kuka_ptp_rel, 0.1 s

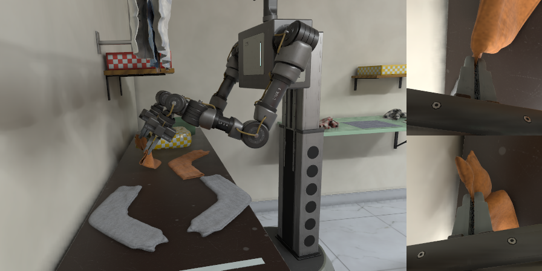R joints 26 1 -27 94 20 -86 80, 639 -130 897, 56 3 -83, -79 -29 -54, 3. L joints 23 -1 -15 97 -4 -85 -81, 633 140 895, 56 -8 -83, -81 18 -56, 3. Torso joints 795. Base. Camera 693 1207 1162, -25 -95 -20, -96 26 -4

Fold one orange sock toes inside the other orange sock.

R: PTP_REL {A1 -0.11, A2 2.07, A3 -3.35, A4 2.03, A5 2.61, A6 1.48, A7 2.61}
R: GRIP(3.4)
L: PTP_REL {A1 -0.61, A2 0.89, A3 -1.12, A4 1.74, A5 1.04, A6 1.41, A7 1.36}
L: GRIP(3.6)
